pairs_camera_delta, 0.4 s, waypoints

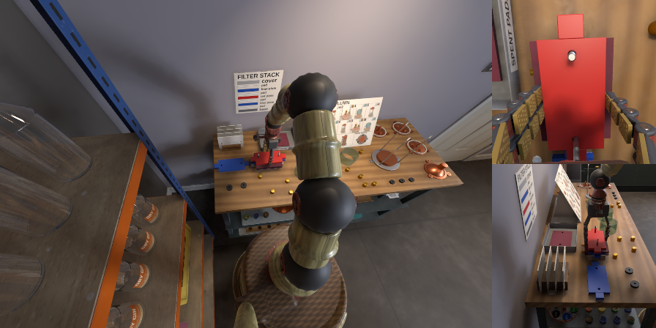R 130 -46 1043, 0 56 83, 12 82 -56, 81. Base. Camera 924, 0 -55 -83

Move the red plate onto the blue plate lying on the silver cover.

position x=-2 y=-35 z=-54 grip=-8
